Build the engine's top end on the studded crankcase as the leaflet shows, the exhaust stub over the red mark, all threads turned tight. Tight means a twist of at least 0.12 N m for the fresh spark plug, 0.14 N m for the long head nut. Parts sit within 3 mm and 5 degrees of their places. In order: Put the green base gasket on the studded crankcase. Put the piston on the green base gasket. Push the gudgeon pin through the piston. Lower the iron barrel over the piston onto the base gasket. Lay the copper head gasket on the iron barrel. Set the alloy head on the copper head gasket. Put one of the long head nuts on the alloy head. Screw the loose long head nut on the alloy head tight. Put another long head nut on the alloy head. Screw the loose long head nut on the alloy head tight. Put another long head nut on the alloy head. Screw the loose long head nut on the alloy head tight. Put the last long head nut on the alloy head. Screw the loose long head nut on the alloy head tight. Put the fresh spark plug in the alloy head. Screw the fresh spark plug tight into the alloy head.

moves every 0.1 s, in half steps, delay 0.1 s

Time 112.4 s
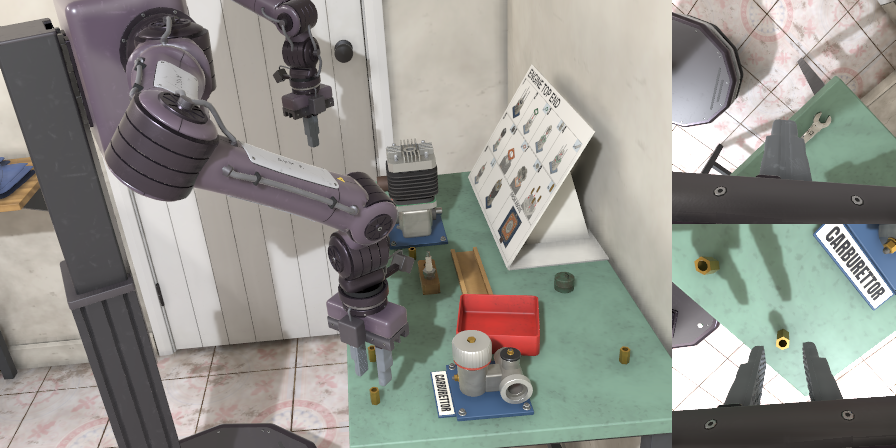C528 R492678458500600500577500437033e446564420 L469655638500600500578500562000e411551668

hold
R496506502500518500500e516494502
R496514502500532500500
R497524500500526500500e534494508
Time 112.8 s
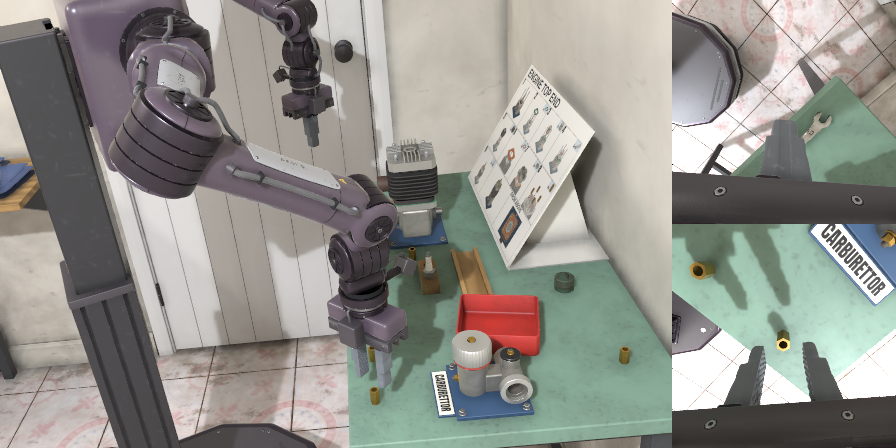C528 R492679458500600500569500428033e448563420 L469655638500600500578500562000e411551668

R497530500500516500500e538494505
R497528500500508500500e534498508
R497522500e530500507
R497512500
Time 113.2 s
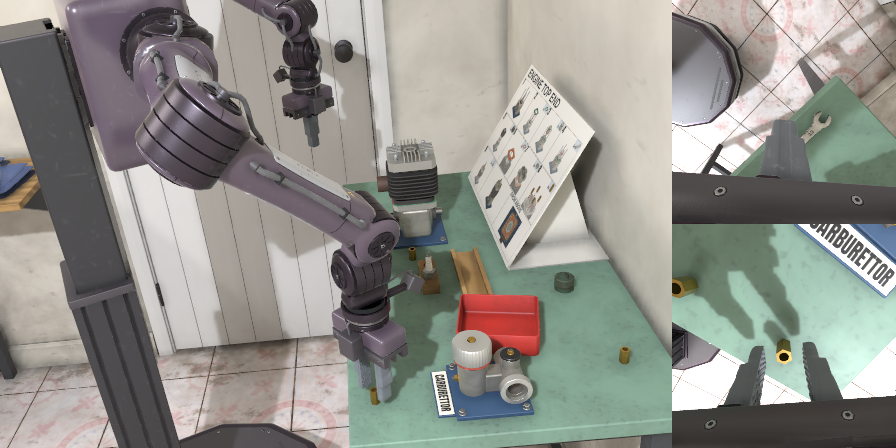C528 R492686458500600500563500423033e455562421 L469655638500600500578500562000e411551668

hold
hold
hold
R497498500500500500468
hold
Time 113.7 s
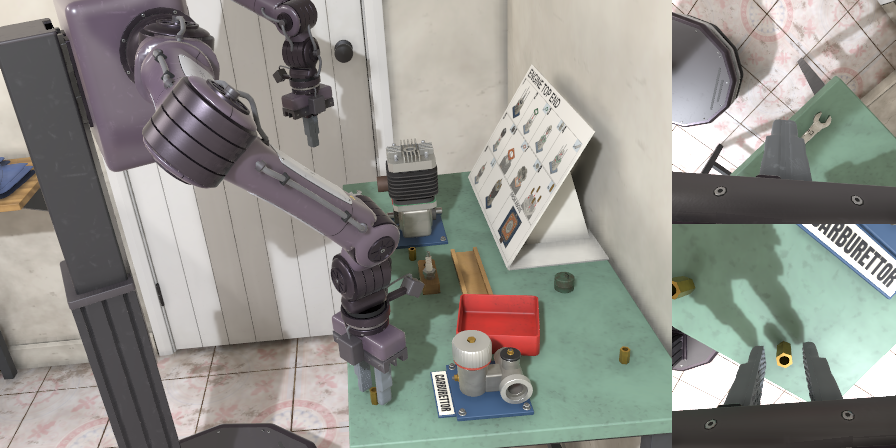C528 R492686458500600500564500423033e455562422 L469655638500600500578500562000e411551668

hold
hold
hold
hold
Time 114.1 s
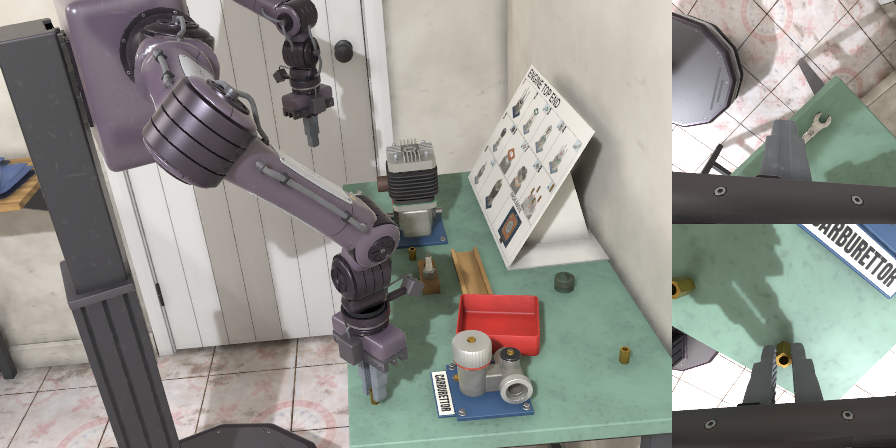C528 R492686458500600500564500423013e455562422 L469655638500600500578500562000e411551668

R497494500
R499476504500492500500
R502458514500482500500
R507452537500462500500
